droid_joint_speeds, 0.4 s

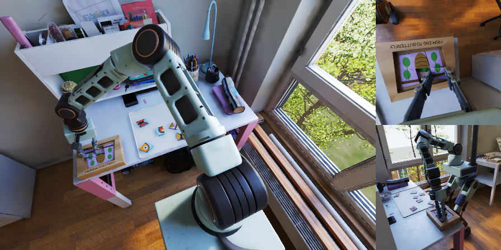R joints -1 67 56 92 -59 44 -113, 454 397 57, -1 25 -97, -14 96 24, 36. Torso joints 284. Base. Head -22 55. Camera -13 108 728, 53 -21 -82, -37 -93 0

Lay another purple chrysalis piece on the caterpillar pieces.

[0.00, 0.01, 0.00, -0.01, 0.01, 0.01, -0.01, 0.63, 0.000, 0.000, 0.000, 0.000, 0.00, 0.00]
